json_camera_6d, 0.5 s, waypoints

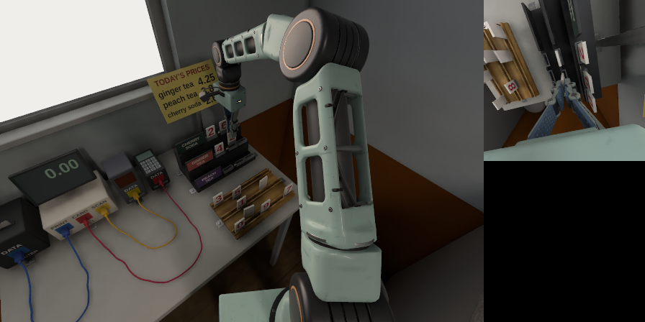R -37 -106 807, 0 66 75, -61 -59 53, 4. Base. Head -5 48. Camera 665, 0 -67 -74
{"arm": {"position": [-0.037, -0.106, 0.807], "rotation": [-0.790, 0.460, -0.407, -0.614, -0.589, 0.526], "gripper": 0.004}, "base": [0.000, 0.000, 0.000], "head": [-0.090, 0.839]}

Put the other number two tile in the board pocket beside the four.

{"arm": {"position": [-0.039, -0.103, 0.814], "rotation": [-0.791, 0.459, -0.404, -0.611, -0.593, 0.524], "gripper": 0.000}, "base": [0.000, 0.000, 0.000], "head": [-0.090, 0.839]}
